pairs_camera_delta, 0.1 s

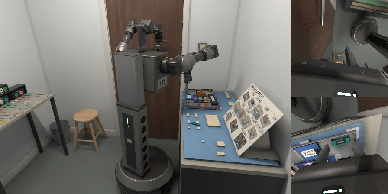R 391 -84 1750, 4 91 40, 19 -41 89, 67. L 139 -411 1880, 4 91 41, -25 40 -88, 38. Base. Camera 1509, -4 -91 -40

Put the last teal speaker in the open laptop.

R: position x=-9 y=+0 z=-32 rotation rx=+0.3 ry=+6.9 rz=+3.0 | L: position x=+0 y=+0 z=+0 | base forward=+0 left=+0 turn_left=+0.0
